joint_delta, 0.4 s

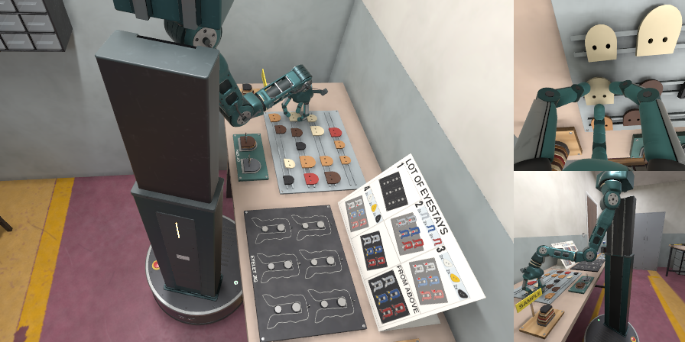R joints 44 17 87 18 -69 151, 433 -297 28, -1 0 -100, -96 28 1, 36, tips 0 -25 152, 23 13 153, -24 14 152. Torso joints 776. Base. Camera -618 -240 979, 60 4 -80, 19 -98 10

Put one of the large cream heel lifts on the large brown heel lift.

R507413699495392530485t500509496i487492494m512493495 B500500500
